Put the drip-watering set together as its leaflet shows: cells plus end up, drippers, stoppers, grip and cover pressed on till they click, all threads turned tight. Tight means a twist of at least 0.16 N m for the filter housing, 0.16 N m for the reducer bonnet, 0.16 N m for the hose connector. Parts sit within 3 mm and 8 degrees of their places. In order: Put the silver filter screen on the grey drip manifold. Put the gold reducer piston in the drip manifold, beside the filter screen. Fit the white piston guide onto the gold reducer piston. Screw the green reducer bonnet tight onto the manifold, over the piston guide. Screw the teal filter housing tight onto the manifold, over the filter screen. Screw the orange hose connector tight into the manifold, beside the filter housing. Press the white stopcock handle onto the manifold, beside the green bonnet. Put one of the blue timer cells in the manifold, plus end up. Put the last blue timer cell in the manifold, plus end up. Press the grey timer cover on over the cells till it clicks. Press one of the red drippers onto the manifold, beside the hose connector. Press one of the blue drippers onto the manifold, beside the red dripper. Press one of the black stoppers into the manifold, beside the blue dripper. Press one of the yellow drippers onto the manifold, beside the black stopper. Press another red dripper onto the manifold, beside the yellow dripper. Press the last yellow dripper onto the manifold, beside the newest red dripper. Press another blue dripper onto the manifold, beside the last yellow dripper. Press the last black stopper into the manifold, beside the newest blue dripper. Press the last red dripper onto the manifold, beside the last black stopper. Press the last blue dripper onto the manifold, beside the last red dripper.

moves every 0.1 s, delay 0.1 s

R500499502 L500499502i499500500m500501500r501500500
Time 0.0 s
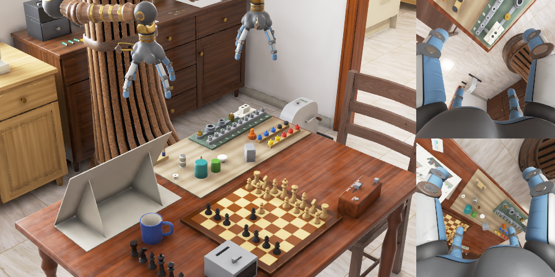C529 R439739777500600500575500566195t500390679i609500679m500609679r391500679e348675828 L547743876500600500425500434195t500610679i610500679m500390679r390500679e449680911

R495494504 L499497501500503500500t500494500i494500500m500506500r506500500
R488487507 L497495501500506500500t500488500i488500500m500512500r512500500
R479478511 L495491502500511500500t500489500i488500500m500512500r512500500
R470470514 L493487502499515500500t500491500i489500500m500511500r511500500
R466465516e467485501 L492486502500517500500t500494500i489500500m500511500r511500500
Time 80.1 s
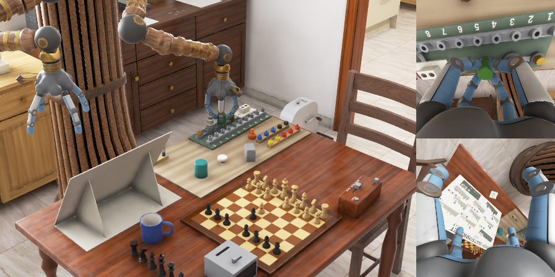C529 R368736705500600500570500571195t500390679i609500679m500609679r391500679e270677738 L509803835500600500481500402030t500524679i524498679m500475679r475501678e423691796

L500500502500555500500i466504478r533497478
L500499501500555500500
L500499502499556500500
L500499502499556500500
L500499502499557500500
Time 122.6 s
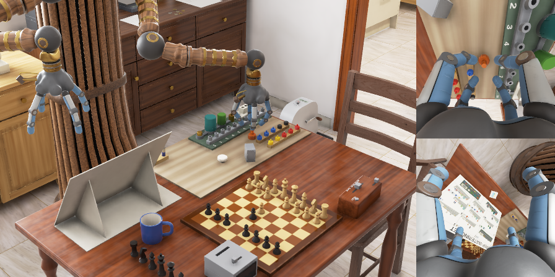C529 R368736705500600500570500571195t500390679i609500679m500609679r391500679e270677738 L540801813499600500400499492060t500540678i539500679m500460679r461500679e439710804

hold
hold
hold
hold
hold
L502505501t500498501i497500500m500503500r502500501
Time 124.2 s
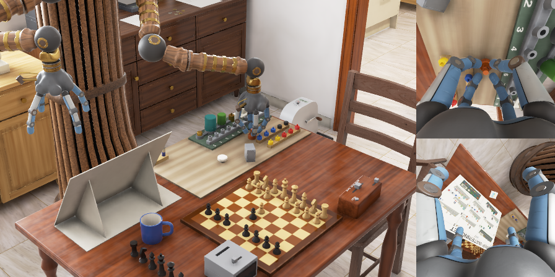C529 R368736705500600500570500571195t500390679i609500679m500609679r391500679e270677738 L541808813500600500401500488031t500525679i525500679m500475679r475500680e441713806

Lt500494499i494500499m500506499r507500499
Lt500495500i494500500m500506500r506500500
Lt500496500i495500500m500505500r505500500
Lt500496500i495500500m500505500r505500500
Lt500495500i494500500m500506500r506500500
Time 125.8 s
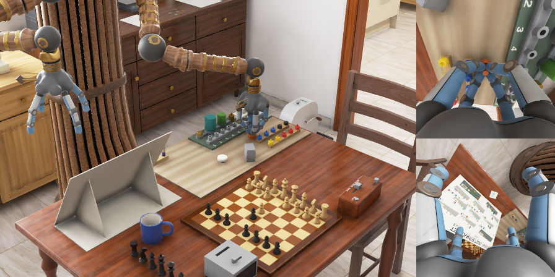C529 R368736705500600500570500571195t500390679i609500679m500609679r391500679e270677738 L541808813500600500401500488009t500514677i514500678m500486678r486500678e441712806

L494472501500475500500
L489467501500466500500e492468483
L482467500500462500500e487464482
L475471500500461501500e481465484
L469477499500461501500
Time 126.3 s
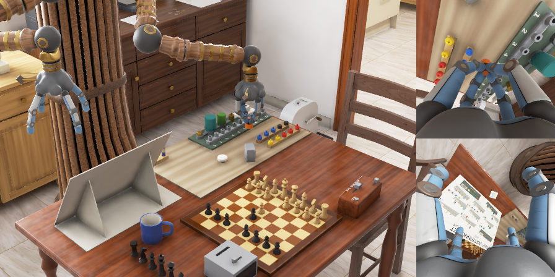C529 R368736705500600500570500571195t500390679i609500679m500609679r391500679e270677738 L536794813501600499419500442009t500514677i514500678m500486678r486500678e436699799

L466481499501461501500
L463486499501461501500
L463490499501461500500
L461494499501461501500e470473496
L461496499500461501500e472471497
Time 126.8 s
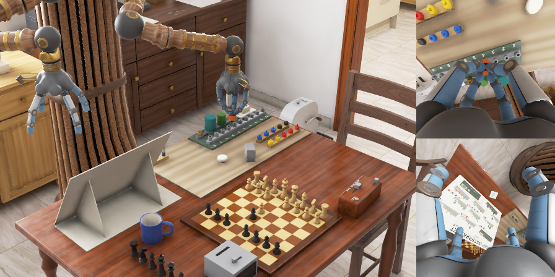C529 R368736705500600500570500571195t500390679i609500679m500609679r391500679e270677738 L518785812501600500480500402009t500514677i514500678m500486678r486500678e420684794

L462498499500461500500e472472499
L462501499501461500500
L462505499501461501500i473499482m499527482r526501482
L463510499500461501500
L469518499500461500500
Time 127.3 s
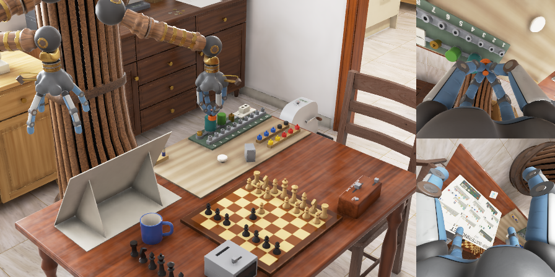C529 R368736705500600500570500571195t500390679i609500679m500609679r391500679e270677738 L496785811500600500552500414009t500514677i514500678m500486678r486500678e404670794

L476524499500463500500
L486523500500472501500
L494518501500481501500
L498510501500490500500
hold
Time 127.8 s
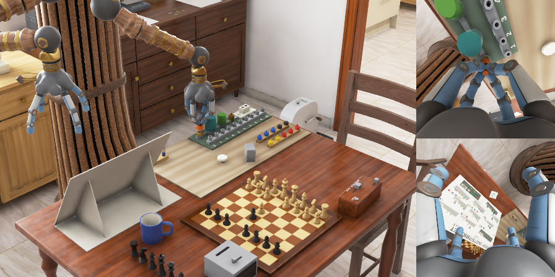C529 R368736705500600500570500571195t500390679i609500679m500609679r391500679e270677738 L485796810500600500591500458009t500514677i514500678m500486678r486500678e402667794

hold
L500499502
hold
hold
hold
hold
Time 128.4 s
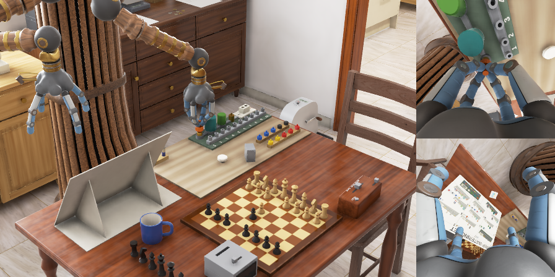C529 R368736705500600500570500571195t500390679i609500679m500609679r391500679e270677738 L485797810500600500592500460009t500514677i514500678m500486678r486500678e402667794

hold
L500502501
L501504501
L501505501501500500500
L500505501
L500504501
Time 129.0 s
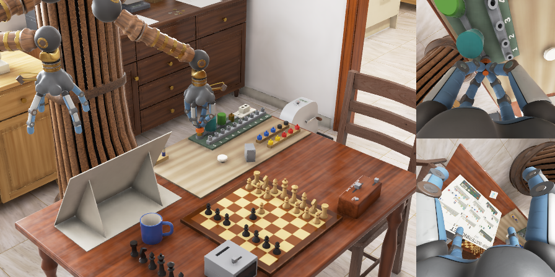C529 R368736705500600500570500571195t500390679i609500679m500609679r391500679e270677738 L486799810500600501592500460009t500514677i514500678m500486678r486500678e402668794

L500503502
L500503502
L500503501
L500503501
L500500501
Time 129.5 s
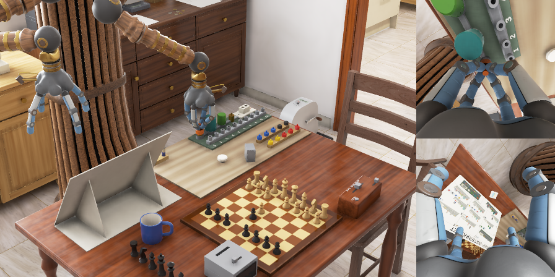C529 R368736705500600500570500571195t500390679i609500679m500609679r391500679e270677738 L485800810500600501592500460008t500514677i514500678m500486678r486500678e403669794

hold
hold
hold
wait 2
L501500502500505500500
L501500502500511500500
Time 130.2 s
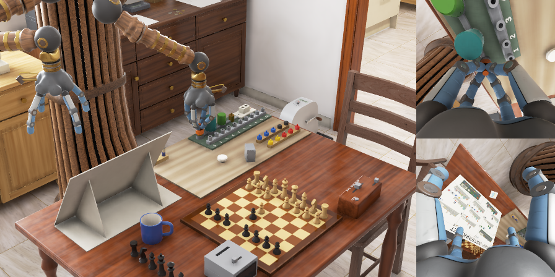C529 R368736705500600500570500571195t500390679i609500679m500609679r391500679e270677738 L485800810500600501591500459009t500514677i514500678m500486678r486500678e403669794

L500500502500521500500
L500500502500531500500
L500500501500543500500
L500500501500552500500i474503482r527497482
L500500501500556500500i475506482m504527482
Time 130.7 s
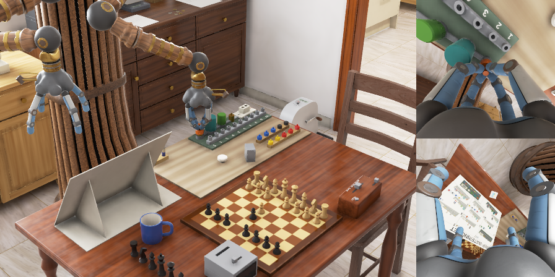C529 R368736705500600500570500571195t500390679i609500679m500609679r391500679e270677738 L486800810501600502555501416008t500514677i513496678m496486678r486503678e396677798

L500500501500556501500
L500500501501556501500i474506482m505527482r527495482
L500500501501555500500
L500500501500555500500
L500500502500555500500i474507482m505527482r527494482
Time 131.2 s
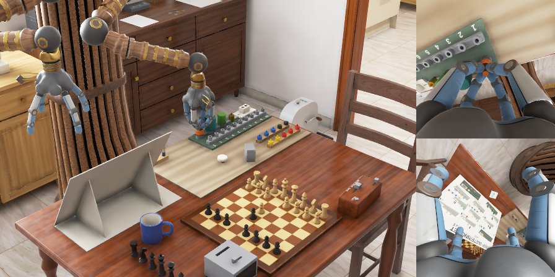C529 R368736705500600500570500571195t500390679i609500679m500609679r391500679e270677738 L485801810502600502454503411008t500514677i513497678m497486678r486502678e386696808

L500500502501555501500
L500500501502556501500
L500500501501556501500
L500500501501555501500i474508481r527494482
L500500501502555502500
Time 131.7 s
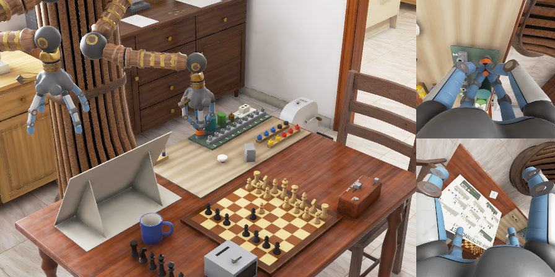C529 R368736705500600500570500571195t500390679i609500679m500609679r391500679e270677738 L485801810503600502400503496008t500514677i514498678m498486678r486501678e381717824

L500500501502557502500
L500499501502558502500
L500499501502558502500
L500500502502558502500
L500499502502558503500
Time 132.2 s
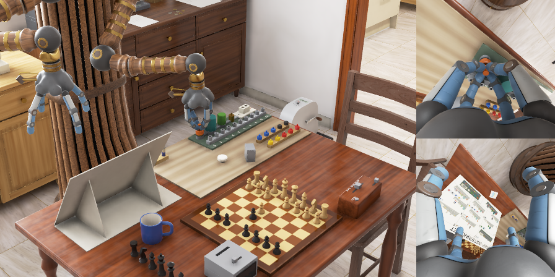C529 R368736705500600500570500571195t500390679i609500679m500609679r391500679e270677738 L485801810504600504449499586008t500515678i514500677m500486678r486500678e386738843

L500499502502558503500e526531537
L500499502502558503500
L500499502503553502500e525521528
L500499502502542502500e509506507
L500499502501530502500e496495491
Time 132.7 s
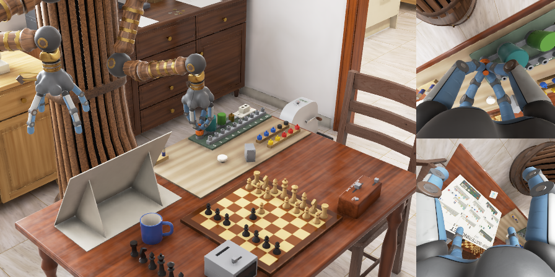C529 R368736705500600500570500571195t500390679i609500679m500609679r391500679e270677738 L485801809504600505549494587008t500515678i515501678m501487678r487500678e399754864

L500499502501520501500e491492487
L500499502501511500500i473505482m501525483r525496483e493493489
hold
hold
L500496503t500485491i478503486m500520487r520497487e495496493
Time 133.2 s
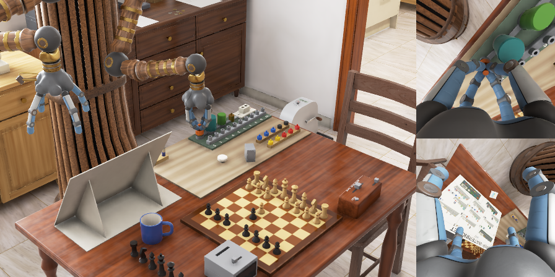C529 R368736705500600500570500571195t500390679i609500679m500609679r391500679e270677738 L485801809504600505571494570008t500515678i515501678m501487677r487500678e397752861

L500495502500498499500t500494497i491501496m500508496r508499496e492492489
L500495502500497499500t500501500i501500500m501500500r500501500e491491487
L500495502500496499500t500501500m500499500r499500500e491489486
L500495502500494499500t500502499i501501499m500499499r499500499e488485480
L501495502500489499500t500501499i501500499r500500499e485480475
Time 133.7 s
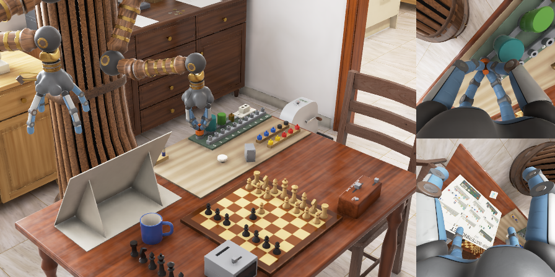C529 R368736705500600500570500571195t500390679i609500679m500609679r391500679e270677738 L485800809504600504568494573014t500517679i517501679m501484679r484500679e393749856

L500496501500478498500r500500499e485478473
L500497501500467497500i501500500r500500499e485476473
L500498501499456497500
L500499502498448496500t500499500
L500499501498445495500
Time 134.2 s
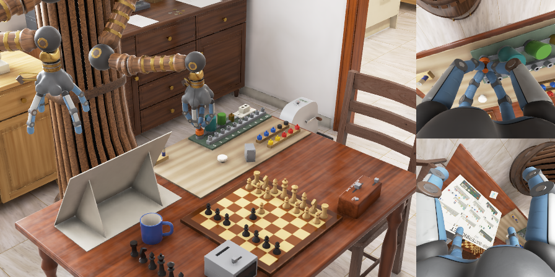C529 R368737705500600500570500571195t500390679i609500679m500609679r391500679e270677738 L486798810505600506515494599015t500518678i518501678m502484678r484500678e385736841

L500499501498445495500e489462467
L499499501498445496500
L499499501497446496500
L500500501497451496500e498477482
L500499501498457497500
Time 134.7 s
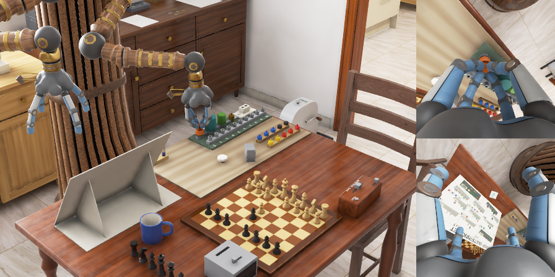C529 R368737705500600500570500571195t500390679i609500679m500609679r391500679e270677738 L485798809506600506423501564014t500517678i518501678m501484678r484500678e380717825

L500499502498459497500
L500499501497454497500
L500500501497449496500t500501500m500498500r498500500
L500499501497448496500
L499499501497448496500
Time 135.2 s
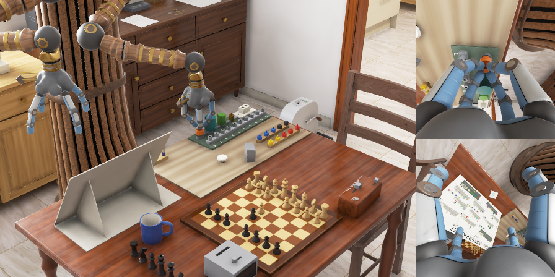C529 R368736705500600500570500571195t500390679i609500679m500609679r391500679e270677738 L486799810506600506402507481014t500518678i518501678m501483678r483500678e381703815

L499499501497447497500t500501501m499499501r499500501
L500499501497447497500i501499501m499499501r499500501
L500499502497448496500t500501501i502499501m499499501
L500499501497449496500m499499500e511470485
L500499501497450496500r499500500
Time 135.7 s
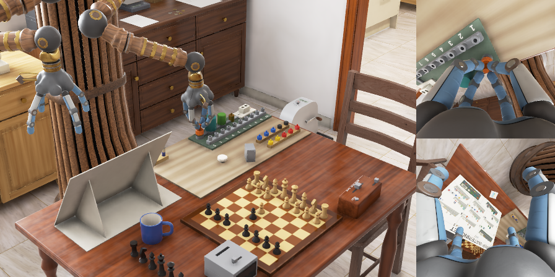C529 R368736705500600500570500571195t500390679i609500679m500609679r391500679e270677738 L485799810506600506464508407018t500519679i519500679m500481679r481500678e386687805

L500499501497450497500m500499500
L499499501497450497500
L500499501497450497500
L500499502498450497500
L500499502498449497500
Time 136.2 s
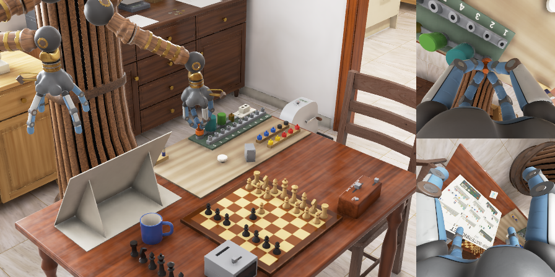C529 R368736705500600500570500571195t500390679i609500679m500609679r391500679e270677738 L486798810506600506555502417019t500519679i520500679m500481678r480500678e395672797

L500500501497451496500e519474491
L499501501498458497500
L499501501498467498500
L500502501499478498500
L500502502500487499500
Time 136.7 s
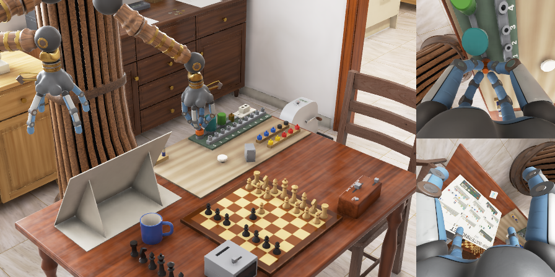C529 R368736705500600500570500571195t500390679i609500679m500609679r391500679e270677738 L485799810506600506598495479019t500519679i520500679m500481679r480500678e404660793

L500501501500494500500
hold
hold
Li499500500
L500499501499501500500t500495500i495500500m500504500r504500500
L500499501499502500500
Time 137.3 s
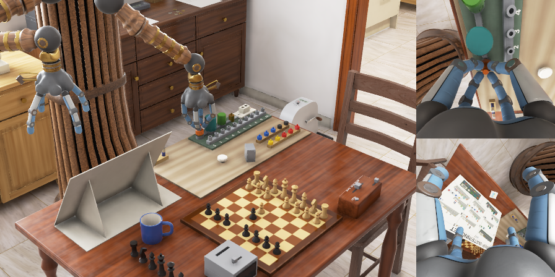C529 R368736705500600500570500571195t500390679i609500679m500609679r391500679e270677738 L485800810506600507599495487019t500519679i519500679m500481679r480500678e406660793

L500499502500503500500t500495500i494500500m500505500r504500500
L500500502500505500500t500499500i494500500m500502500r505500500
L500500501500507500500t500496498i494500497m500505498r505500498
L500500501501511501500t500488493i484500489m500516490r516500490
L500500501502521502500t500481488i474500481m500526483r525500483
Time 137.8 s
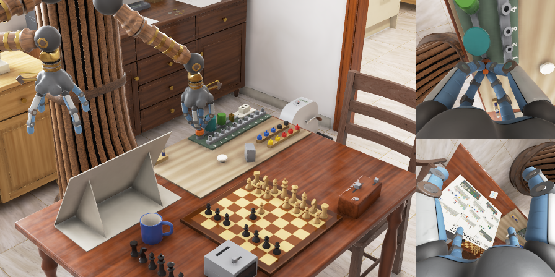C529 R368736705500600500570500571195t500390679i609500679m500609679r391500679e270677738 L485799810506600506597495478012t500515679i515500680m500484679r484500679e404661793

L500500501502531502500t500483489i475500483m501524484r523500484
L500499502502541502500t500483489i475501483m501525484r524499484
L500499502502547503500t500481488i472501481m501527482r526499482
L500499502503551503500
L500499502503552503500i473502481
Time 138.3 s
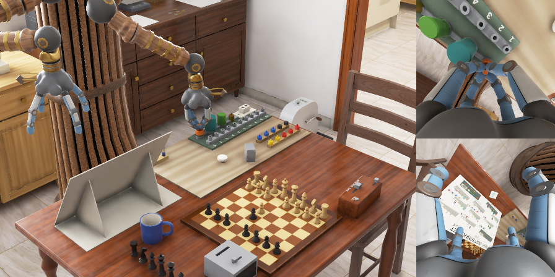C529 R368736705500600500570500571195t500390679i609500679m500609679r391500679e270677738 L486800809506600507560502420009t500513678i514499678m499485678r485500678e397670796

L500499502503552504500
L500499502503553504500
L500499502503553503500
L500499502503553503500
L500499502503553504500m502527481r526499482
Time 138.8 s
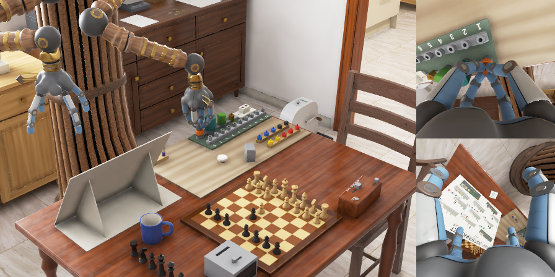C529 R368736705500600500570500571195t500390679i609500679m500609679r391500679e270677738 L485800809506600506464508407009t500513678i514499678m499485678r485500678e387685803

L501499503503552504500
L501499503503552503500e491528518
L501499502503553503500
L501499502504553503500
L501499502504553503500t500482489i474504482m503528481r527498482
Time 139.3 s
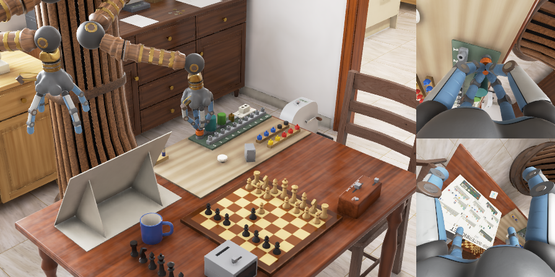C529 R368736705500600500570500571195t500390679i609500679m500609679r391500679e270677738 L485800809506600506402507481009t500513678i513499678m499485678r485500678e382702813

L501499502503553503500
L502499502503554503500
L502499502503555503500e502533526
L502499502504555503500
L502499502504555503500
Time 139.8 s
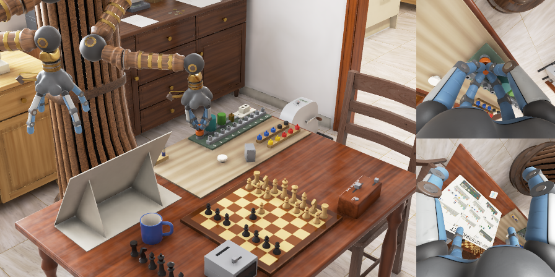C529 R368736705500600500570500571195t500390679i609500679m500609679r391500679e270677738 L485800809506600506433500574009t500514678i513500678m499485678r485500678e380720827

L501499502503555504500
L502499502503555504500
L501499501503555503500i474503483m503526482e516533534
L501499501503553503500e514526528
L501499501502544503500e506508508
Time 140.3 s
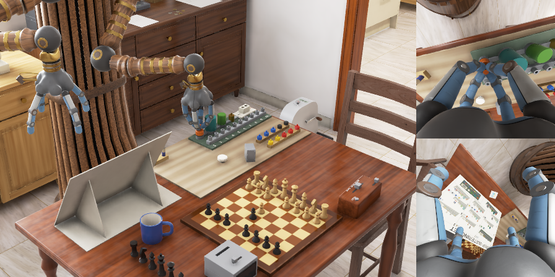C529 R368736705500600500570500571195t500390679i609500679m500609679r391500679e270677738 L485800810506600507530492595009t500514679i514501678m500486678r485500678e386739846

L501499501502533502500e496492490
L501499501501522501500e493486485
L501499502500513500500e494489488
L501499502500505500500
hold
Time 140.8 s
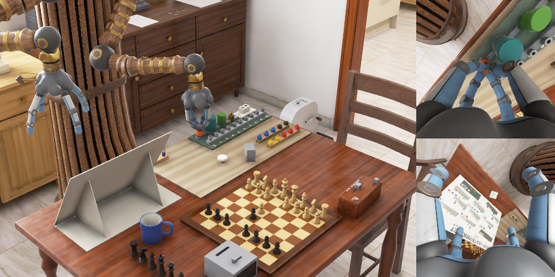C529 R368737705500600500570500571195t500390679i609500679m500609679r391500679e270677738 L485800810506600506571492570009t500514679i514501678m501486678r486500678e385738844

hold
hold
Lt500487492i482501489m501517489r518499489
L500499501500499499500t500497499i495500498m500504498r504500498
L500499501500498499500t500501500i501500500m500499500r499500500
L500499501500497500500t500502500i501500500m500499500r499500500
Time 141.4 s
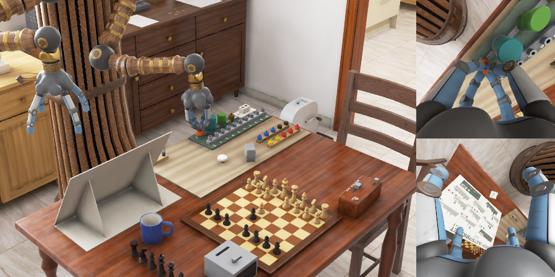C529 R368736705500600500570500571195t500390679i609500679m500609679r391500679e270677738 L485800810506600507570491571011t500515679i515501679m501485678r485500678e385738844

L500498501500494499500t500502499i502500499m500499499r498500499
L500497501500490498500t500502499i502500499m500498499r498500499
L500497501499479497500
L500497502499467497500r499500500e491477478
L499498501498457496500
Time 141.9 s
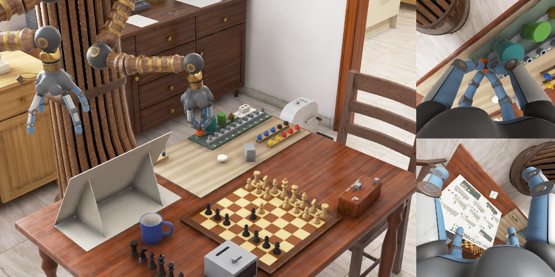C529 R368736705500600500570500571195t500390679i609500679m500609679r391500679e270677738 L486799810507599508549490586016t500518678i518501678m501482677r482500678e383735841

L500499500497451494500t500501501i501500501m500500501r499500501
L500499501497448494500m499499501e491467473
L499499502497447494500i501499500
L499499501496448494500t500501500
L500499501496448494500r499500500
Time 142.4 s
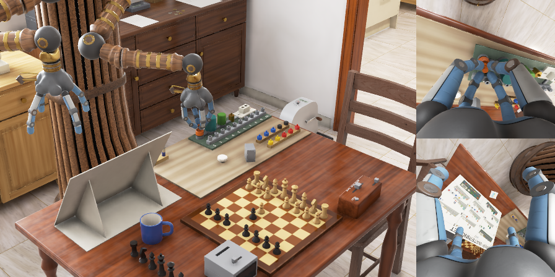C529 R368737705500600500570500571195t500390679i609500679m500609679r391500679e270677738 L485799810509599510458495590018t500519679i519501679m500481678r481500679e379718826

L500499501496447495500i501500500e501467476
L500499501495447495500
L500499501495448494500
L500500502496449494500e505471481
L500499501496450495500
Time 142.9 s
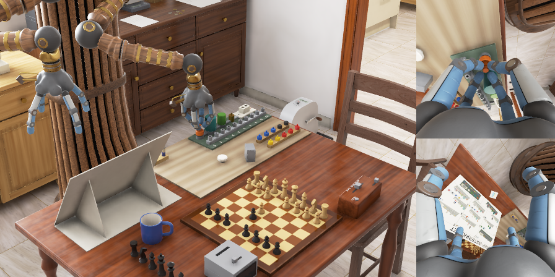C529 R368737705500600500570500571195t500390679i609500679m500609679r391500679e270677738 L486799810509599510401508514019t500520679i520500679m500481678r480500679e380701814

L500499501495450495500
L500499501495450494500
L499499502496450495500
L499499502496450495500e512472485
L500499501495450495500
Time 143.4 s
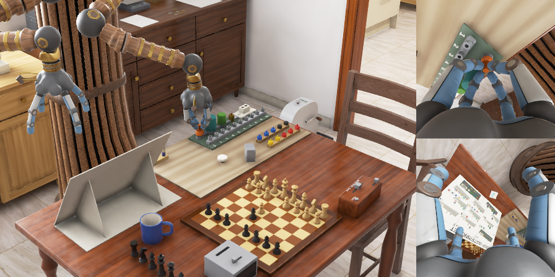C529 R368736705500600500570500571195t500390679i609500679m500609679r391500679e270677738 L485799810509599510433513427019t500520679i520500679m500481678r480500679e384687805

L500499501495450495500
L500499501496450495500
L500499501496450494500
L500500502496450494500e515476490
L500499501495450495500
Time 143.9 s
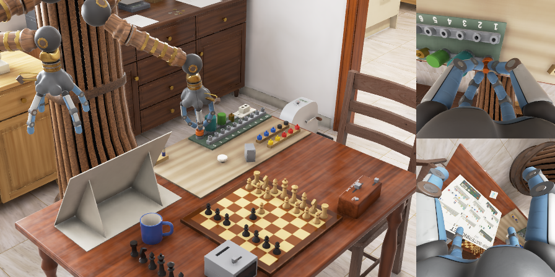C529 R368736705500600500570500571195t500390679i609500679m500609679r391500679e270677738 L486799810509599510522508403019t500520679i520500679m500481678r480500679e392673799

L500499501495450495500
L500500501496450495500
L500500501496453495500
L500500502496460496500
L499501501497468497500e512488496
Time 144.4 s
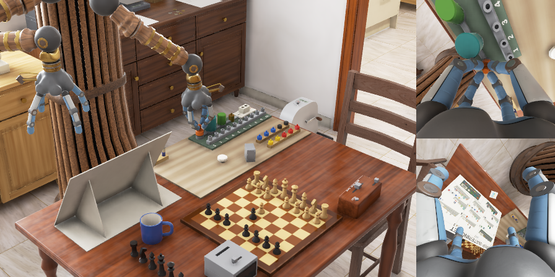C529 R368736705500600500570500571195t500390679i609500679m500609679r391500679e270677738 L486799809509599510591496459019t500520679i520500679m500481678r480500679e401662794

L500502501498478498500
L500502501499487498500
hold
L500500501500499500500
hold
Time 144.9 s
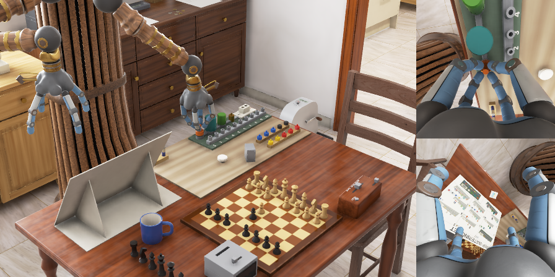C529 R368736705500600500570500571195t500390679i609500679m500609679r391500679e270677738 L485800810510599510599492487019t500520679i520500679m500481678r480500679e404658793

hold
L500500502500501500500t500496500i497500501m500503501r503500501
L500500502500502500500t500495500i496500501m500504501r504500501
L500500501500503500500t500495500i495500500r505500500
L500499501500505501500t500494499i493500499r507500499
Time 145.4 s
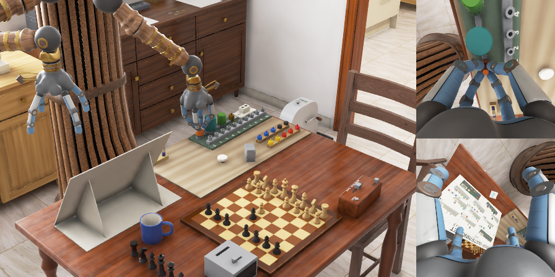C529 R368736705500600500570500571195t500390679i609500679m500609679r391500679e270677738 L485800810510599510599492486014t500516679i518500680m500483680r482500680e404659793

L500499501500508501500t500499499i493500499m500501499r502500499
L500500502501512501500t500495497i493500496m500509496r508500496
L499500502502521502500t500488493i483500489m500520489r518500489
L500500501503530503500t500485492i479501486m501524486r523500486e491509503
L500499501503540504500t500485491i479501486m501523486r524499485
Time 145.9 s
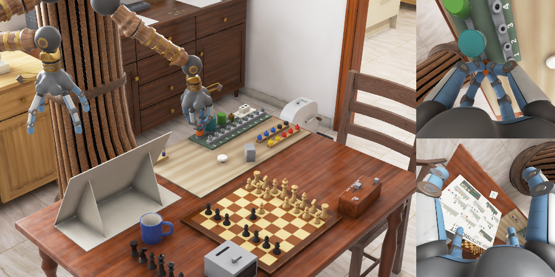C529 R368736705500600500570500571195t500390679i609500679m500609679r391500679e270677738 L485800810510599510591495459010t500514679i514500679m499485679r484501679e402661794

L500499501504547505500t500483489i475501483m502527482r527499482
L500499502505550505500t500481488i473501481m502530480r530498480
L500499502504550505500
L500499502504550505500
L500499502505550505500
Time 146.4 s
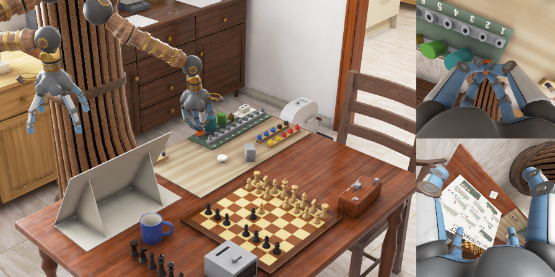C529 R368736705500600500570500571195t500390679i609500679m500609679r391500679e270677738 L486801809509599510525507404009t500513678i514499678m499485679r485500679e394672798

L500499503505550505500e487521510
L500499503505550505500
L500499503505550505500
L500499503505550505500
L501499503505550505500
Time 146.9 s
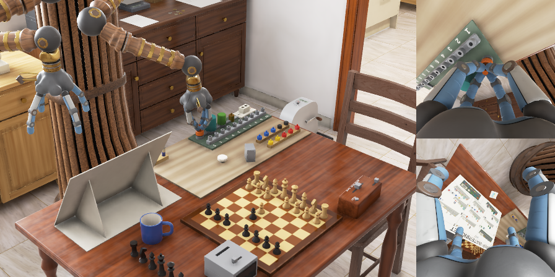C529 R368736705500600500570500571195t500390679i609500679m500609679r391500679e270677738 L485801809510599510436514425009t500513678i513499678m499484679r485500679e386685804

L501499503505550505500
L501499503505550505500i474503482m502530479r530498479e493525515
L501499503505550505500
L502499503505551505500
L502499503505552505500
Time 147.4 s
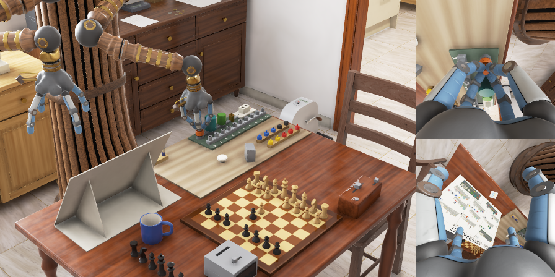C529 R368736705500600500570500571195t500390679i609500679m500609679r391500679e270677738 L485801809509599510401508511009t500513678i513499678m499485679r485500679e380699813

L502499503505553505500e497529520
L502499502505553505500
L502499502505552505500
L502499502505552504500t499482489i475503484m503529480r530496479
L502499502505552504500e503531526
